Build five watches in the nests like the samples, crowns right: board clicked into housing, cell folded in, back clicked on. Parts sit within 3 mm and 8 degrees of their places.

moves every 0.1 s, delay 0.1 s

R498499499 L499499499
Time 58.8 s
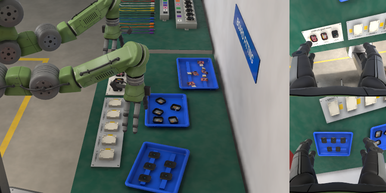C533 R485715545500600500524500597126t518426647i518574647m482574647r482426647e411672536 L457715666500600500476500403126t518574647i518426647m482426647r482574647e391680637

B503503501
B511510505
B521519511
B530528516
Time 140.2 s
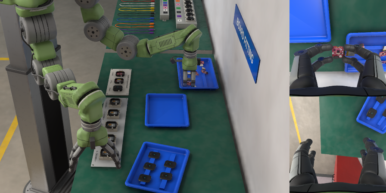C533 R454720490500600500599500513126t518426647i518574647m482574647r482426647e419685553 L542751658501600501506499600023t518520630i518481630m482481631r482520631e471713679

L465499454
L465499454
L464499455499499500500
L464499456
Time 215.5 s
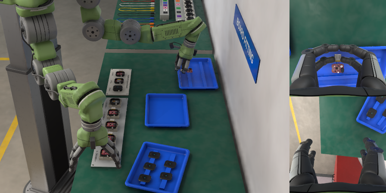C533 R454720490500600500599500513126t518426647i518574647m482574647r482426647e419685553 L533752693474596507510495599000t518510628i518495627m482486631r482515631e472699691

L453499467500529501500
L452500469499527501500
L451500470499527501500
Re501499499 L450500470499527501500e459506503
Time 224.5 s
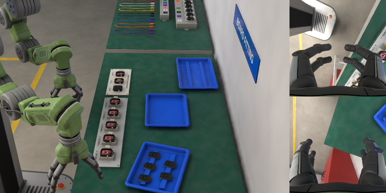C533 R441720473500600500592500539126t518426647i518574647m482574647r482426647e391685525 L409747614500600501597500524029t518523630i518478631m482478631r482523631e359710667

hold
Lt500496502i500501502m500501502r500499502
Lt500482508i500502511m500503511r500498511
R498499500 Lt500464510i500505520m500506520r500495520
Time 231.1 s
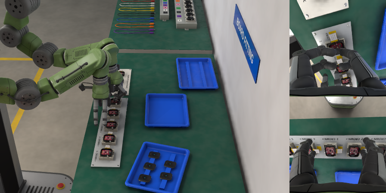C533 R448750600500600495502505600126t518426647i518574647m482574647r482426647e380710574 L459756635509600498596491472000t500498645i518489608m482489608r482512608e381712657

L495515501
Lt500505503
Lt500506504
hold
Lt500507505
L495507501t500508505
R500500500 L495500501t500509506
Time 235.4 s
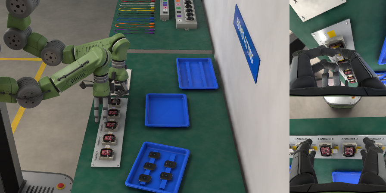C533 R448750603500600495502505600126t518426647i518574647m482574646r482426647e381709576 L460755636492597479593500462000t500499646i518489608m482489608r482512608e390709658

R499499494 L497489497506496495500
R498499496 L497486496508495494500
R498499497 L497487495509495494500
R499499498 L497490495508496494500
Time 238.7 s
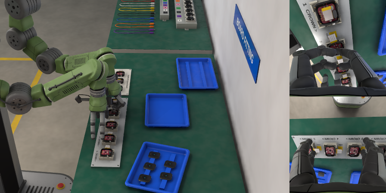C533 R447750578500600495502505600126t518426647i518574647m482574647r482426647e375710567 L458756614509600498596491473000t500497645i518489608m482489608r482512608e387714649

L495516502
Lt500505503
L495515502t500506504
Lt500507504
L495514502t500508505
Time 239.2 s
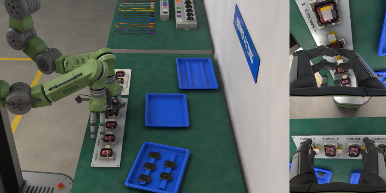C533 R448750578500600495502505600126t518426647i518574647m482574647r482426647e375710567 L458757614509600497596491473000t500495644i518489608m482489608r482512608e387715649

L494508501t500509505
L495501501500501502500t501510505
R499499501e498496500 L497496500499501502500t501510505e499501501
R498499502e498497500 L500492501499501502500e503495500
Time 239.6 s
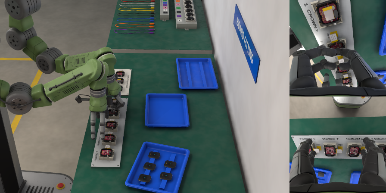C533 R448750578500600495502505600126t518426647i518574647m482574647r482426647e375710567 L457756614507600497596492472000t500500647i518489608m482489608r482512608e387714650

R497500506 L505491506497502502500
R498500510 L508493512495503504500t499496498
R499500516 L511497519493504505500t499494497
R500500521 L513499522491505506500
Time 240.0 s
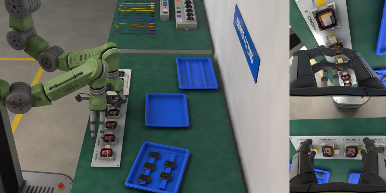C533 R447750581500600495502505600126t518426647i518574647m482574647r482426647e375709568 L460753617502600491595495469000t500504649i518489608m482489608r482512608e389712650

R501501522 L511505521491505507500t500497498
R500502521 L507509518492505506500
R500503518 L502512512
R499505515 L498512507499501501500
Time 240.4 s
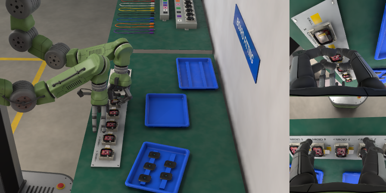C533 R448751591500600494502506600126t518426647i518574647m482574647r482426647e377710571 L464756625492597479593499462000t500500646i518489608m482489608r482512608e395711654

R499506509 L495510503
R499506504 L494508502
R499505501 L492505501
R499504500 L491502500
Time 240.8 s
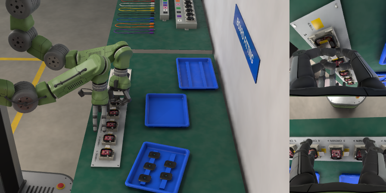C533 R448754594500600494502506600126t518426647i518574647m482574647r482426647e378712572 L462760627491597479592500462000t500500646i518489608m482489608r482512608e393713655

R499503499 L492500499
R499502499 L493499498
R499502500 L495496497
L497493497
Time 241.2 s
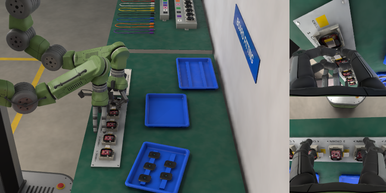C533 R448755594500600495502505600126t518426647i518574647m482575646r482426647e377712572 L459760626492597479593500462000t500500646i518489608m482489608r482512608e390714656

L499492497
Rm500499501 L499492498
Rm500498501 L499491497
L499491494
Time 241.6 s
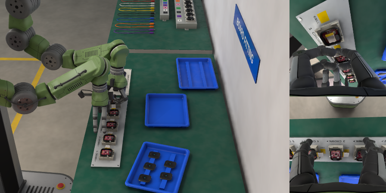C533 R448755594500600495502504600126t518426647i518574647m482575646r482426647e377713572 L459757625492597479592500462000t500500646i518489608m482489608r482512608e391713655

L499492492
R499501499 L499494491
R499499499 L499496490
R499497499 L499498490
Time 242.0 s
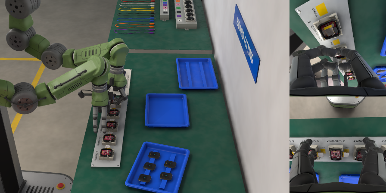C533 R448755594500600496502504600126t518426647i518574647m482575647r482426647e377713572 L459754622492597479593500462000t500500646i518489608m482489608r482512608e391711654

R499494497 L499499491
R499492493 L499500491
R498492487m500500499 L498501491
R498493484m500501500 L498502491
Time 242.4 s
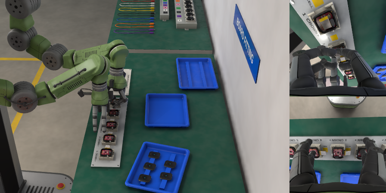C533 R448752592500600495502505600126t518426647i518574647m482573647r482426647e377711571 L459754618491597479592500462000t500500646i518489608m482489608r482512608e392711653

R499495483 L499503492
R499497483m500501500 L499503493
R499498484 L499502496
R498498485 L499501499t500501501
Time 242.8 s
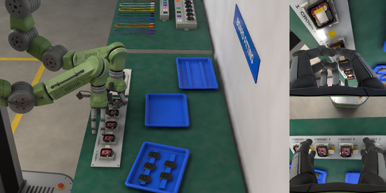C533 R448751584500600495502505600126t518426647i518574647m482574647r482426647e376710569 L459755614492597479592500462000t500499646i518489608m482489608r482512608e393712652

R498499488 L499497500502498498500
R499499491 L498493499504497496500
R499499494 L498488497506496495500
R499499496 L497486496508496494500
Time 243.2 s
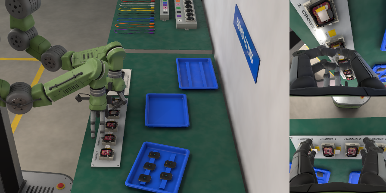C533 R447750579500600495502505600126t518426647i518574647m482574647r482426647e375710568 L458754614496598483594498465000t500500647i518489608m482489608r482512608e392712651

L497488496509495493500
R499500498 L497490495508495494500
L498493495506496496500
L498496497504498498500
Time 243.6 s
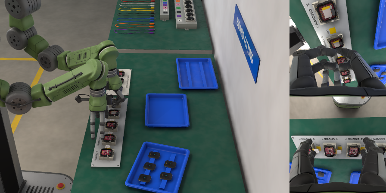C533 R447750578500600495502505600126t518426647i518574647m482574647r482426647e375710567 L458748612506600495595493471000t500500647i518489608m482489608r482512608e389711649

R499499500 L498499499502499499500
R499499500
hold
hold
R499499493 L499499494
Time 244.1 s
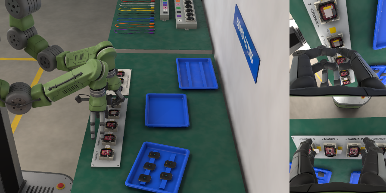C533 R447750578500600495502505600126t518426647i518574647m482574647r482426647e375710567 L458748612507600498596493472000t500500647i518489608m482489608r482512608e389710648

R499500483 L499500487
R498500472 L498501477
R498499464 L498501470
R498499463 L498500467
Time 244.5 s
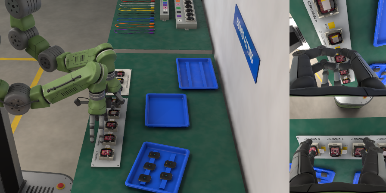C533 R447750571500600495502505600126t518426647i518574647m482574647r482426647e374710566 L458749606507600498596493472000t500500647i518489608m482489608r482512608e391710645

R498500468 L497501470
R499500479 L497506479
R499500488 L498512488
R499499495 L499513495
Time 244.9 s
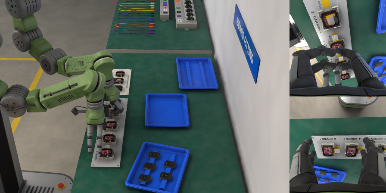C533 R447750557500600495502505600126t518426647i518574647m482574647r482426647e373709563 L457750593507600499596493472000t500500647i518489608m482489608r482512608e394710639

L499512499
L499511501
L499509502
L498509501
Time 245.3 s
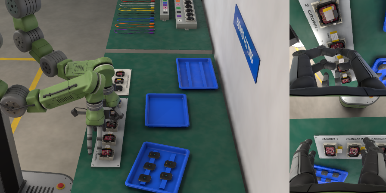C533 R447750556500600495502505600126t518426647i518574647m482574647r482426647e373709562 L457756592507600498596493472000t500500647i518489608m482489608r482512608e393712639

L497512502
L496514502
L496516502t500503502
hold
